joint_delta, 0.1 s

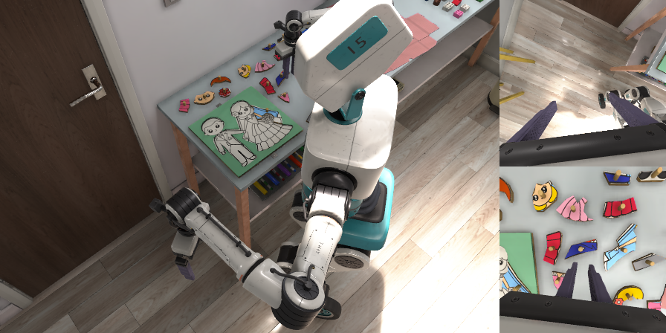R joints 84 100 -97 112 -94 78 -126, 308 -507 56, 0 0 -100, -67 -74 0, 27. L joints -2 113 16 113 116 -92 27, 349 404 266, 0 0 -100, 0 -100 0, 128. Torso joints 305. Base. Camera 84 754 1304, 17 -52 -84, -96 -28 -2

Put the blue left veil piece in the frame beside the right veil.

R522530479412518497471500 L498498501501497500502500 T502
